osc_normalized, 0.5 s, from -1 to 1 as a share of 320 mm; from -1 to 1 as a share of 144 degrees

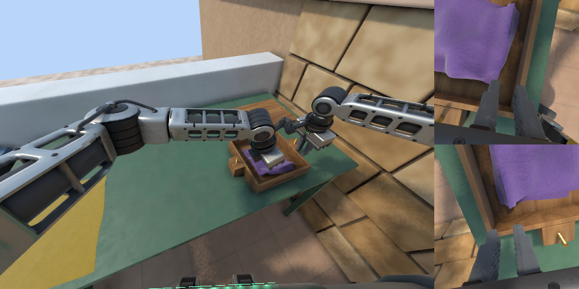R 449 -329 139, 5 -13 -99, 94 33 0, 18. L 397 -188 141, 13 -39 -91, -94 -33 0, 18. Base. Head -2 48. Camera 119 -3 549, 67 -2 -74, -4 -100 0

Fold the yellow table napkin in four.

[-0.001, 0.000, 0.023, 0.000, 0.000, 0.000, 0.68, 0.000, -0.001, 0.021, 0.000, 0.000, 0.000, 0.68, 0.000, 0.000, 0.000, 0.000, 0.000]
